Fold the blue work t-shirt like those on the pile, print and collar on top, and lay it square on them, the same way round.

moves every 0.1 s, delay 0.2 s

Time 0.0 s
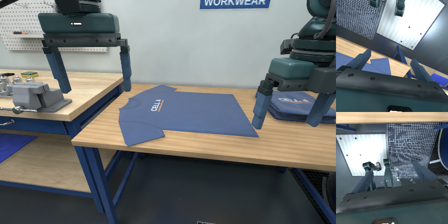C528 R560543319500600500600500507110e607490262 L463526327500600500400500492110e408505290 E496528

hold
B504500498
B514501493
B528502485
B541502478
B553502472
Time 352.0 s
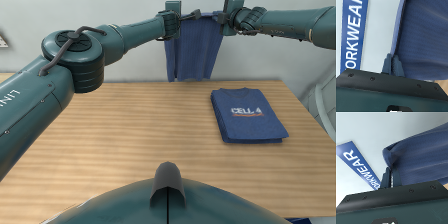C548 R547552433467519592501598480006e583524311 L510552431523519596502598480007e462535314 E500548

B503461497
B503462498
B503463498
B503465498
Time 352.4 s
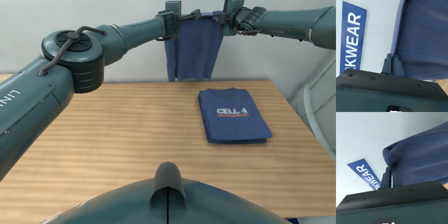C548 R547552433467519592501598480006e580524311 L510552431523519596502598480007e460535314 E500548

B503466498
B502468498
B502470498
B502472499
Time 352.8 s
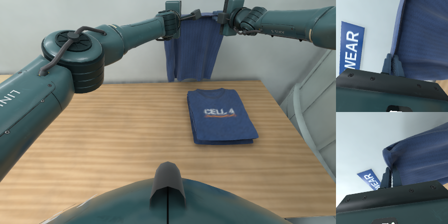C548 R547552433467519592501598480006e582524311 L510552431523519596502598480007e462535314 E500548

B502475499
B502477499
B502480498
B501482499
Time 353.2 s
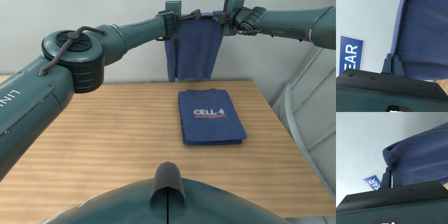C548 R547552433467519592501598480006e581524311 L510552431523519596502598480007e461535314 E500548

B501485499
B501488499
B501491499
B500493500
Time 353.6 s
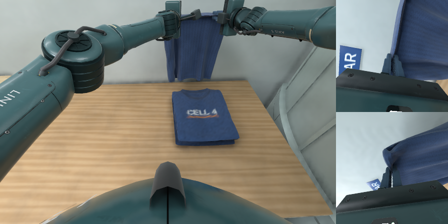C548 R547552433467519592501598480006e581524311 L510552431523519596501598480007e460535314 E500548

hold
hold
hold
hold
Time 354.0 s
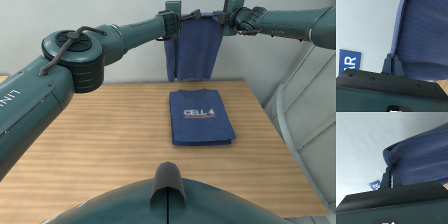C548 R547552433467519592501598480006e580524311 L510552431523519596501598480007e460535314 E500548

hold
hold
R500500500500500500500 L500500500500500500500
hold
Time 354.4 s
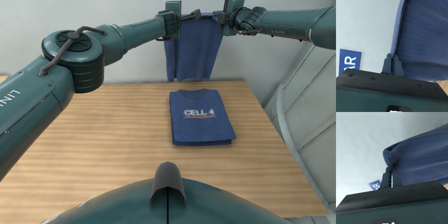C548 R547552433467519592501598480006e580524311 L510552431523519596502598480007e460535314 E500548

hold
hold
hold
hold
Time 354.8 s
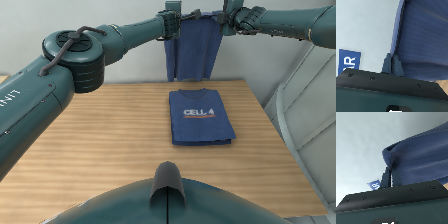C548 R547552433467519592501598480006e580524311 L511552431523519595502598480007e460535314 E500548

hold
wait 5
R504499500 L502500500
R507499501501501500500 L506500499501499501500
R508500501 L508501499
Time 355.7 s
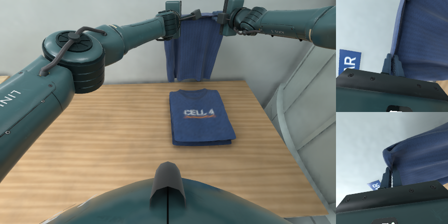C548 R547552433467519592501598480006e580524311 L511552431523519595502598480007e461535314 E500548

R509501500 L508501499
R508501500e504502499 L506501500
R507501500500500500500e503502499 L506501499
R506502500e503503499 L506502499
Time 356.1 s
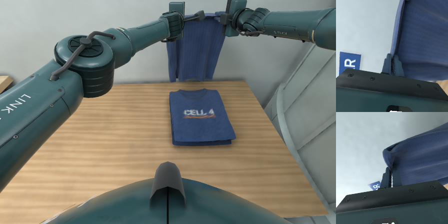C548 R550552433467519593501598481006e581524310 L514552431522518596501598481007e464536313 E500548

R506502500e504503498 L505503499500500500500
R506502499e504502499 L505503499
R505503499500500500500e504502499 L504503499499500500500e518507492
R504503499e503502499 L504503498e516506493
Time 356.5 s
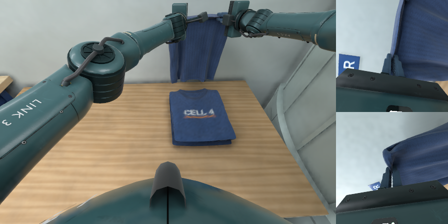C548 R552553433467519593501598480006e583525310 L516553431522519596501598481007e470539311 E500548

R503503498e503502499 L503503498e507503497
R502504498499500500500e504502499 L501504498e497502501
R501504499 L501504499e491498504
R501506498 L500505498499500500500
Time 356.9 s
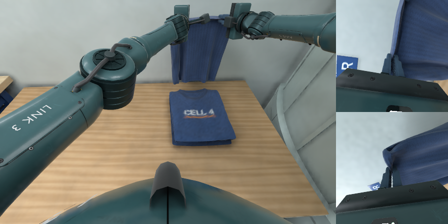C548 R554555432467520592501598480006e585525309 L518555430522520595501598480007e474540309 E500548

R502508498499500500500 L500508497498500500500
R502510497498500500500 L500510497498500500500
R500511497498500500500 L500512497498500500500
R500514497497501500500 L499514496497499500500
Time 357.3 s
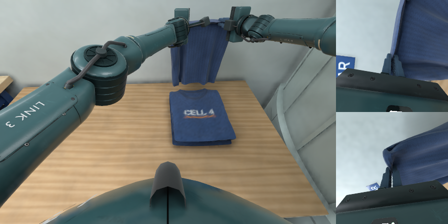C548 R554558431467521592501597478006e586526309 L518558429523521595501597478007e469540311 E500548

R501516497496501500500 L500516496496499500500
R501515496496500500500 L500516495496500500500
R500515495496500500500 L500516495496500500500
R500515494496500500500 L499515494496500500500
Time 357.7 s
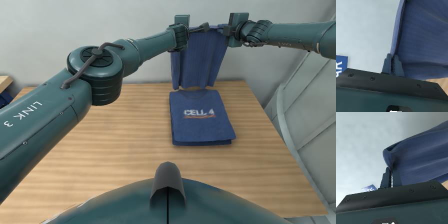C548 R554564430467526591501596473006e586528309 L518564428522526594501596473007e468540312 E500548

R501515494496500499500 L500515493495500500500
R502513492495500499500 L500512492495500500500
R501511490495500500500 L501511490495500500500e490492503
R501510486495501500500 L500510486495500500500e486489505
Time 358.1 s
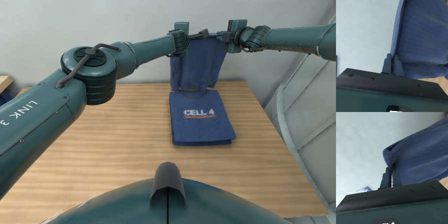C548 R554571427467532589502594467006e586527309 L518571425523532592502594466007e463541313 E500548

R501511484494501500500 L500511484494500499500e483491505
R502511483494500500500 L501511483494500499500e483493504
R501511484494500500500 L500511484494500500500e487496503
R501512484494500499500 L500512484494500500500
